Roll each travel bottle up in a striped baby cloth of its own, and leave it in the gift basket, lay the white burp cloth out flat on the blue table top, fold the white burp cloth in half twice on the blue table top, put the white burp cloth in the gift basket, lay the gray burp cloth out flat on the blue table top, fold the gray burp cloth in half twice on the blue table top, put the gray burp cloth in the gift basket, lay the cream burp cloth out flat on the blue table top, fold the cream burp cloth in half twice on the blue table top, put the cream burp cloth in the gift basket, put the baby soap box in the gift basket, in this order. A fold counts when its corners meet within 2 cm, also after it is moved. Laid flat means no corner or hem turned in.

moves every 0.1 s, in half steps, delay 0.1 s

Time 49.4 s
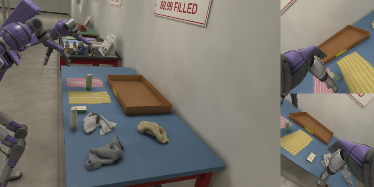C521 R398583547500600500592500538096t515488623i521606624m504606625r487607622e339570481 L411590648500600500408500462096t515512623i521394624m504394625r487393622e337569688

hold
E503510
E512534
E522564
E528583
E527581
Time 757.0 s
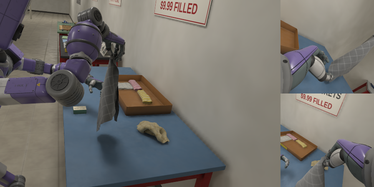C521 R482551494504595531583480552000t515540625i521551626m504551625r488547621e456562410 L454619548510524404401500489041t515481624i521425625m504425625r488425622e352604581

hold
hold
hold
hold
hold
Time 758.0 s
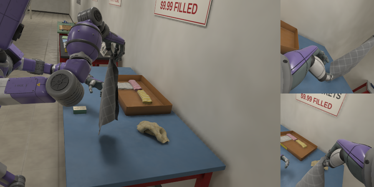C521 R482551494504595531583480552000t515540625i521551626m504551625r488547621e456562410 L454619548510524404401500489041t515481624i521425625m504425625r488425622e352604581

hold
hold
hold
hold
hold
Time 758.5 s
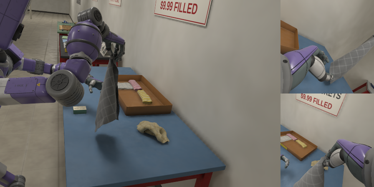C521 R482551494504595531583480552000t515540625i521551626m504551625r488547621e456562410 L454619548510524404401500489041t515481624i521425625m504425625r488425622e352604581

hold
hold
hold
hold
hold
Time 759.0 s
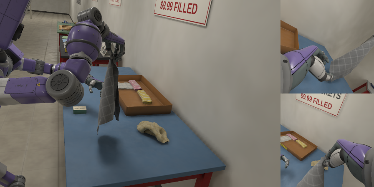C521 R482551494504595531583480552000t515540625i521551626m504551625r488547621e456562410 L454619548510524404401500489041t515481624i521425625m504425625r488425622e352604581

hold
hold
hold
hold
hold
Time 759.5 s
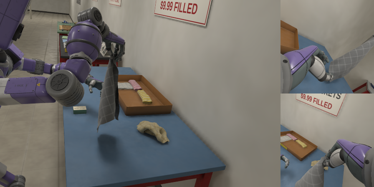C521 R482551494504595531583480552000t515540625i521551626m504551625r488547621e456562410 L454619548510524404401500489041t515481624i521425625m504425625r488425622e352604581

hold
hold
hold
hold
hold
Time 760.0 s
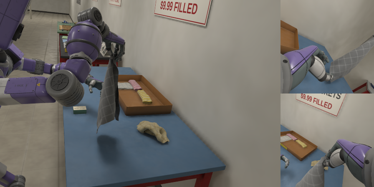C521 R482551494504595531583480552000t515540625i521551626m504551625r488547621e456562410 L454619548510524404401500489041t515481624i521425625m504425625r488425622e352604581

hold
hold
hold
hold
hold
